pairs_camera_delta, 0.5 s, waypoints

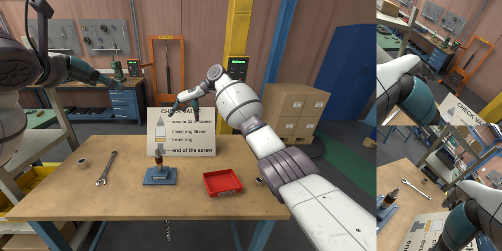R -25 -47 754, -19 76 62, -98 -16 -11, 83, tips 21 -14 152, 22 125 154, 8 54 93. L -253 -134 460, 52 13 84, 77 34 -53, 85, tips 21 14 152, 22 -129 153, 9 -54 93. Base. Camera 594, 0 -88 -47

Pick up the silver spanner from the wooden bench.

R: position x=-1 y=+10 z=-3 rotation rx=+0.0 ry=-3.3 rz=-2.3 grip=+1 thumb thumb_x=+0 thumb_y=+0 thumb_z=+0 index index_x=+0 index_y=+4 index_z=-2 middle middle_x=+0 middle_y=+0 middle_z=+0 | L: position x=-16 y=+43 z=+81 rotation rx=-15.5 ry=+4.4 rz=+25.8 grip=+1 thumb thumb_x=+0 thumb_y=+0 thumb_z=+0 index index_x=+0 index_y=-1 index_z=+0 middle middle_x=+0 middle_y=+0 middle_z=+0 | base forward=+0 left=+0 turn_left=+0.0
